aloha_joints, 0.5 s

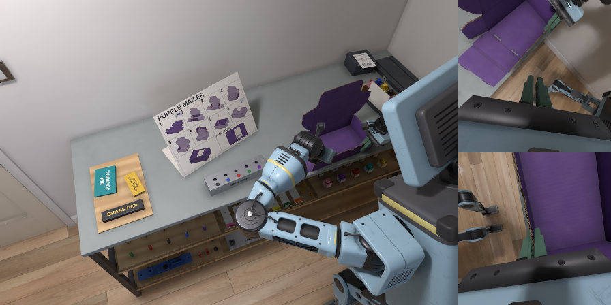R joints 89 39 -65 104 75 -82 -34, 511 -127 39, 5 32 -94, 100 2 6, 3. L joints 111 56 -74 123 100 -65 6, 450 127 183, 9 -58 -81, -87 -45 23, 7. Torso joints 356. Base. Camera -79 693 1184, 56 -19 -81, -37 -93 -4
[1.938, 0.978, -1.291, 2.141, 1.739, -1.137, 0.103, 0.06, 1.560, 0.673, -1.127, 1.816, 1.312, -1.434, -0.586, 0.02, 0.356, 0.000, 0.000, 0.000]

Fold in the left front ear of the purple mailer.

[1.652, 0.958, -1.357, 2.406, 0.971, -0.884, 1.187, 0.00, 1.545, 0.775, -1.100, 1.779, 1.421, -1.450, -0.904, 0.00, 0.356, 0.000, 0.000, 0.000]
